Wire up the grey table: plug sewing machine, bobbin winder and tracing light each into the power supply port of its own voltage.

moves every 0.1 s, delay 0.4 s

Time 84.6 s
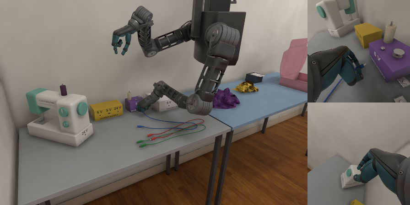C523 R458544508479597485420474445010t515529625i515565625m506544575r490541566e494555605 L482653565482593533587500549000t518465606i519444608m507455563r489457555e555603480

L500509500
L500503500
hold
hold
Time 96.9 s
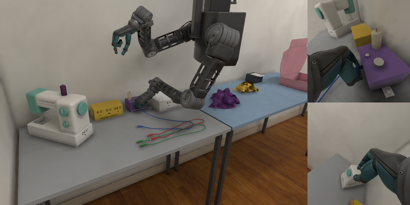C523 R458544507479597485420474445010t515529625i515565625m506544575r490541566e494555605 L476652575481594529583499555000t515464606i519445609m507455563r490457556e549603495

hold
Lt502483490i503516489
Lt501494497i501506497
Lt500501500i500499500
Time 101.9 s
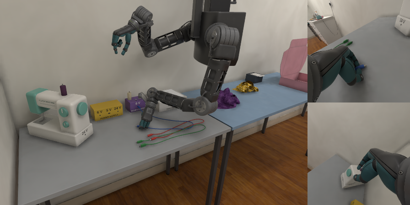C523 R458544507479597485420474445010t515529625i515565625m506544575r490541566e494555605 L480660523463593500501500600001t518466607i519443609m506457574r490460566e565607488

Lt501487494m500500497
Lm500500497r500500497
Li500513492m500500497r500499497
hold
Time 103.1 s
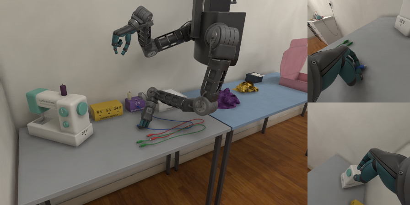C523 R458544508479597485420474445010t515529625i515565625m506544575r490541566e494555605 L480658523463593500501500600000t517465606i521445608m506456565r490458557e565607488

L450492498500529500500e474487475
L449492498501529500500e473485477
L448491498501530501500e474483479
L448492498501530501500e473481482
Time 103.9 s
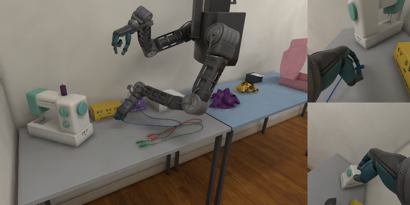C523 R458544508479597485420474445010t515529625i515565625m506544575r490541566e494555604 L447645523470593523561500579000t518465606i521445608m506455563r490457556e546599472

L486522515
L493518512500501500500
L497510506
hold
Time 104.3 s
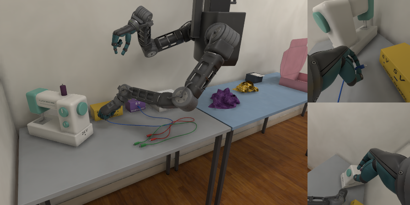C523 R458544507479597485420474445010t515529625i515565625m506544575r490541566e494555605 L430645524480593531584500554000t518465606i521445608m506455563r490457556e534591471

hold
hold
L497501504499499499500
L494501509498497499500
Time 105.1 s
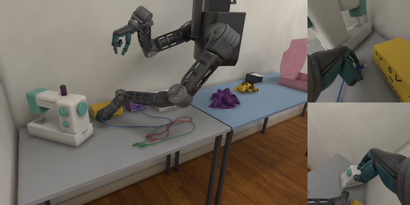C523 R458544508479597485420474445010t515529625i515565625m506544575r490541566e494555605 L424653530481593533587500549000t518465606i521445608m506455563r490457556e530591478

L496500509
L497500506
L497499504
L497499504
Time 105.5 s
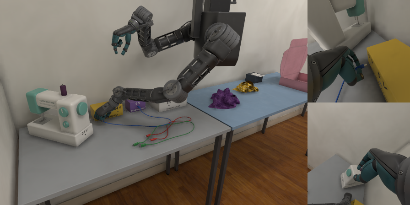C523 R458544508479597485420474445010t515529625i515565625m506544575r490541566e494555604 L420653536482594527583500555000t519465606i521444608m506455563r490457556e526588488

L497498505
L497497506
L497497506
hold
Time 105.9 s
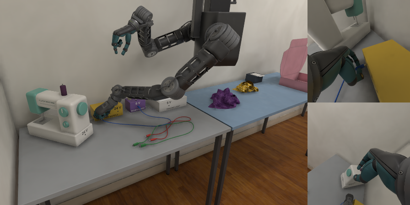C523 R458544507479597485420474445010t515529625i515565625m506544575r490541566e494555604 L419653538483595525583500556000t519465606i521444608m506455563r490457556e523586493

hold
L496497508t504481488i502518487
L495496510t504479487i503519486
L494495512t504478486i503520485
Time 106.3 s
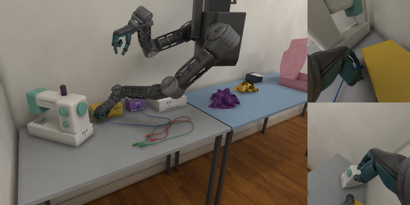C523 R458544507479597485420474445010t515529625i515565625m506544575r490541566e494555604 L419653539483595525582500557000t519465606i521444608m506455563r490457556e523586494

L494495514i504520486
L493495516501499501500e492492509
L493494517e490491509
L493494517501499501500t504479487i505521485
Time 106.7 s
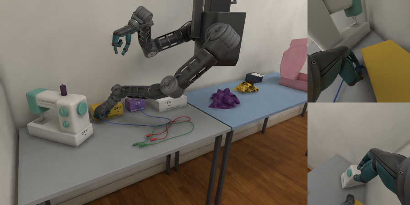C523 R458544507479597485420474445010t515529625i515565625m506544575r490541566e494555604 L419653540483595525582500557000t518465606i519445608m506455563r490457556e522585495

L494495514501500500500
hold
L496496513
hold
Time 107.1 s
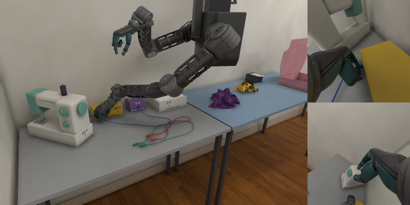C523 R458544507479597485420474445010t515529625i515565625m506544575r490541566e494555604 L418652541482595525581500558000t516464606i519444608m506455563r490457556e521584496

L497496512
L498497508501502501500
L499499504501504501500
L500500501501505500500
L500501498500504500500
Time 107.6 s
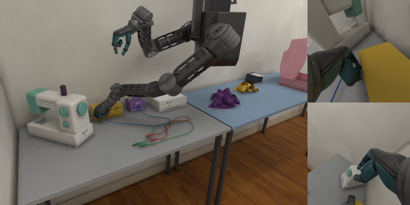C523 R458544507479597485420474445010t515529625i515565625m506544575r490541566e494555604 L417652541483595524581500559000t514464606i518444608m506455563r490457556e520583497

L501501497500503500500
L501502496
L501502496
hold
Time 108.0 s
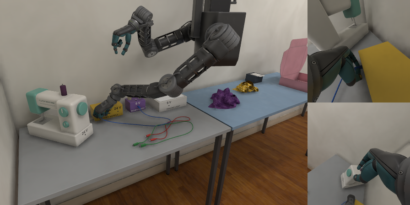C523 R458544507479597485420474446010t515529625i515565625m506544575r490541566e494555605 L417652541483595526583500555000t516464606i519444608m506455563r490457556e521584494

hold
Lt501488493i502511493
Lt499500500i500501500
Lt500502500i499498500
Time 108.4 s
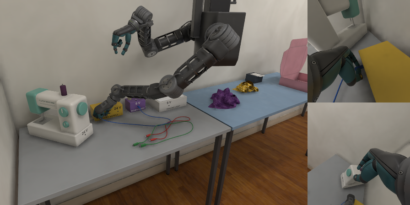C523 R458544508479597485420474445010t515529625i515565625m506544575r490541566e494555605 L417652541483595527585500553000t517464606i519445608m506455563r490457556e521585493

Lt500504500i497496499
Lt500506501i498492499m500501503r500501502
Lt500506501i498492499m500500506r500501505
Lt500502500i499496500m500500506r500502506
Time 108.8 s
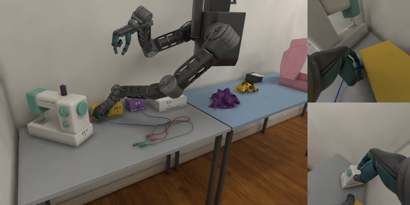C523 R458544508479597485420474445010t515529625i515565625m506544575r490541566e494555605 L417653540484595526585500553001t517466607i521444609m506455563r490457556e522585493

Lt500498499m500500506r500502506
L501496499t500501499i500498500m500500505r500501505
L503488496m500500502
L506481490t500502500m500500502
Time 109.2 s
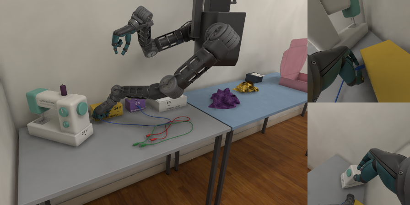C523 R458544507479597485420474445010t515529625i515565625m506544575r490541566e494555604 L418653540484595526585500553011t517472607i518436608m506456567r490458559e522585492

L509476483m500500502
L511476479
L511479480m500500501
L509484484e507500476
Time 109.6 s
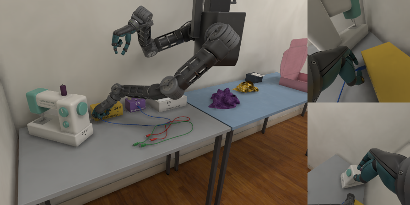C523 R458544508479597485420474445010t515529625i515565625m506544575r490541566e494555604 L419650539484595526585500553013t517473606i518434608m506456572r490460565e522585490

L507488488
L504492492
hold
hold
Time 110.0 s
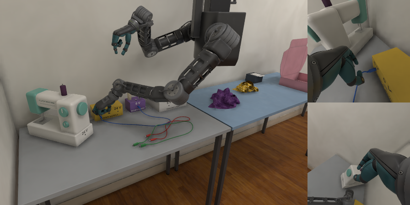C523 R458544507479597485420474445010t515529625i515565625m506544575r490541566e494555605 L423640531484595526585500553013t517473606i518433608m506456574r490460565e526587479

L500500500
hold
B501501504
B504502515
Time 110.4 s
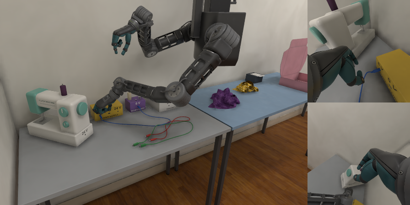C523 R458544508479597485420474445010t515529625i515565625m506544575r490541566e494555604 L425638528484595526585500553013t517473606i518433608m506456574r490460565e527587474

B508503531
B513505546
B517507559
B520508568
B521507572
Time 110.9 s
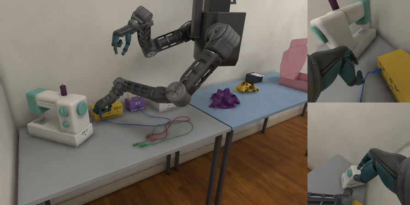C523 R458544505479597485421474444010t515529625i515565625m506544575r490541566e492555603 L425638525483595526584500554013t517473606i518433608m506456574r490460565e528587473

B521505572
B520504568
B517503560
B514501548
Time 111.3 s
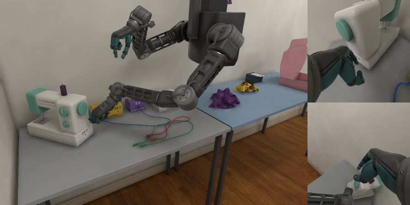C523 R461544486481597482429474434010t515529625i515565625m506544575r490541566e480555584 L425638501480595524576500565013t517473606i518433608m506456574r490460565e536587461

B510500534
B505501517
hold
L501501500
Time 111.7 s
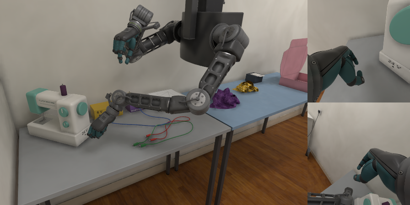C523 R470544456486597478446474420010t515529625i515565625m506544575r490541566e468555560 L432637463475595519559500580013t517473606i518433608m506456574r490460565e547587451

hold
hold
hold
hold
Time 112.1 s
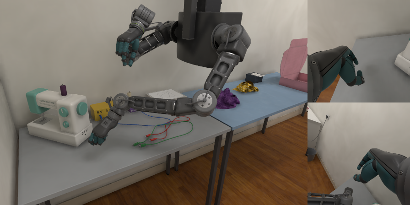C523 R474544449487597477451474417010t515529625i515565625m506544575r490541566e465555552 L435637453474595517554500584013t517473606i518433608m506456574r490460565e551587448

hold
L509496497504497498500
L519492494509493495500
L532488489515489493500
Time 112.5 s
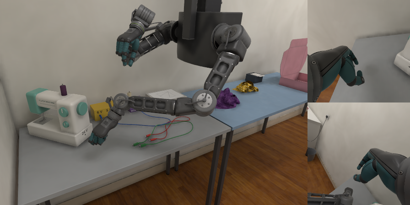C523 R474544449487597477451474417010t515529625i515565625m506544575r490541566e465555552 L435638453474595517554500584013t517473606i518433608m506456574r490460565e551587448

R500502500 L539486488520487492500
R500511503500496499500 L545484486523485491500
R499522508501492498500 L548483485525484491500
R497536513502487496500 L549483485526484493500e534502486
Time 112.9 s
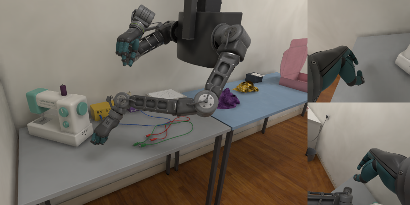C523 R474544449487597477451474417010t515529625i515565625m506544575r490541566e465555552 L439636453476595522550493586013t517473606i518433608m506456574r490460566e553588447

R496547516502484495500 L549484486526484494500e538502487
R496554518502481494500 L550484486526484496500
R495557519503480494500 L550484486526484497500
R495557519504480495500 L551485486526484499500
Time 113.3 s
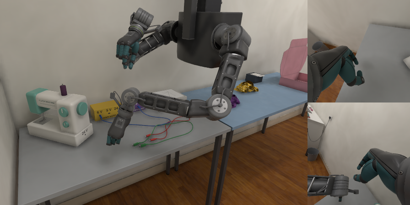C523 R474549451490597477455475414010t515529625i515565625m506544575r490541566e465559555 L456629448480587546529461587013t517473606i518433608m506456574r490460566e564589441

R495557518504480495500 L550485486526484500500
R496557518504480495500 L550486487526484502500
R496558518504480495500 L548486488524485503500
R496557518505480496500 L542488490521487504500
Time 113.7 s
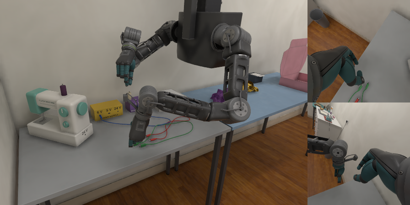C523 R472570458503598480477481405011t515529625i515565625m506544575r490541566e464571570 L477622443472567569507430571013t517473606i518433608m506456574r490460566e582591437

R495557518505480496500 L534490492517489504500
R494556518505480497500 L525493494513492504500
R495557518505480497500 L518495496509495503500
R496555516505481498500 L509497498505497501500
